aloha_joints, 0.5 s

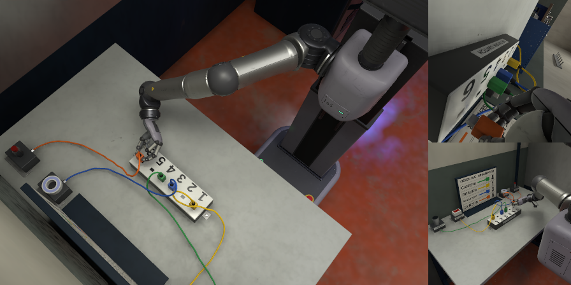R joints 98 18 -41 70 -62 93 -32, 576 -367 97, 91 4 -42, -3 100 2, 17, tips 13 23 104, 20 52 105, 5 52 105, -8 36 47. Torso joints 802. Base. Camera 812 52 1281, -33 -22 -92, -66 75 6
[1.711, 0.321, -0.713, 1.217, -1.083, 1.622, -0.553, 0.21, 0.013, 0.023, 0.104, 0.020, 0.052, 0.105, 0.005, 0.052, 0.105, -0.008, 0.036, 0.047, 0.802, 0.000, 0.000, 0.000]

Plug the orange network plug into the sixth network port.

[1.715, 0.301, -0.718, 1.249, -1.070, 1.593, -0.580, 0.02, 0.015, 0.042, 0.099, 0.019, 0.043, 0.102, 0.004, 0.043, 0.101, -0.008, 0.035, 0.048, 0.802, 0.000, 0.000, 0.000]
